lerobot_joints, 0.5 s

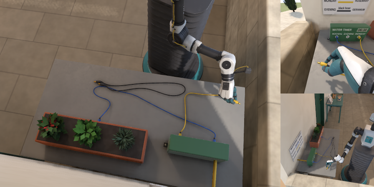R joints 6 11 89 -29 -64 108, 503 -402 886, 58 2 -81, 4 -100 0, 3, tips 17 33 124, 16 56 125, 7 45 63, -10 42 56, -22 42 51. Torso joints 429. Base. Camera 302 -985 2075, -21 29 -93, 86 50 -4
{"j1.pos": 5.7, "j2.pos": 11.3, "j3.pos": 89.2, "j4.pos": -29.0, "j5.pos": -64.2, "j6.pos": 107.6, "grip.pos": 3, "thumb_x.pos": 17.2, "thumb_y.pos": 32.7, "thumb_z.pos": 124.4, "index_x.pos": 16.0, "index_y.pos": 56.2, "index_z.pos": 125.4, "middle_x.pos": 6.7, "middle_y.pos": 45.3, "middle_z.pos": 62.9, "ring_x.pos": -10.2, "ring_y.pos": 42.3, "ring_z.pos": 56.2, "little_x.pos": -21.9, "little_y.pos": 41.5, "little_z.pos": 51.1, "t1.pos": 429.3, "forward.pos": 0.0, "left.pos": 0.0, "turn_left.pos": 0.0}

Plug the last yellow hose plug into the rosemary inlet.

{"j1.pos": 5.9, "j2.pos": 11.7, "j3.pos": 91.0, "j4.pos": -28.0, "j5.pos": -66.0, "j6.pos": 106.5, "grip.pos": 0, "thumb_x.pos": 19.8, "thumb_y.pos": 51.7, "thumb_z.pos": 118.0, "index_x.pos": 18.6, "index_y.pos": 39.3, "index_z.pos": 118.5, "middle_x.pos": 6.7, "middle_y.pos": 45.1, "middle_z.pos": 62.8, "ring_x.pos": -10.2, "ring_y.pos": 42.8, "ring_z.pos": 55.6, "little_x.pos": -21.6, "little_y.pos": 41.9, "little_z.pos": 51.2, "t1.pos": 429.3, "forward.pos": -1.8, "left.pos": -1.8, "turn_left.pos": -0.5}
